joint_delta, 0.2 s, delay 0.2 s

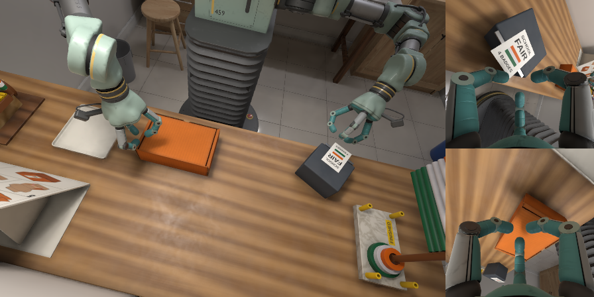R joints 109 23 -115 69 -86 84 15, 623 -133 117, 8 18 -98, -100 2 -7, 24, tips 0 -20 132, 17 10 132, -17 10 132. L joints 119 96 -117 117 -97 56 -26, 449 424 102, 60 -37 -71, 63 -32 71, 40, tips 0 28 132, 24 -14 132, -24 -14 132. Torso joints 255. Base. Camera 889 95 633, -50 -1 -87, -22 97 11

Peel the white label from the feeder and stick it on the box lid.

R500500500499500501499499t500500500i500500500m500500500 L519535457434595462328501t500499500i500500501m500500500 B500500500
